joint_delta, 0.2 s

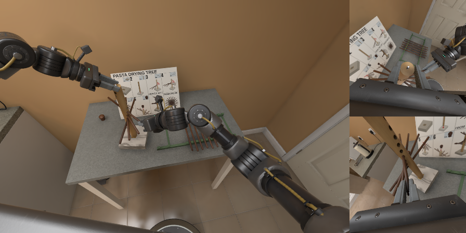R joints 48 -3 -54 89 -53 -39 -97, 510 212 251, 28 77 -57, 79 -52 -32, 9. L joints 80 66 -65 102 -59 18 -107, 577 321 393, 38 -66 -64, -87 -50 0, 35. Torso joints 911. Base. Head 8 48. Camera 129 12 745, 66 9 -75, 14 -99 0

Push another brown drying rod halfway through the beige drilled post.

R466487495533541433543491 L516482487451470557428465 B500500500
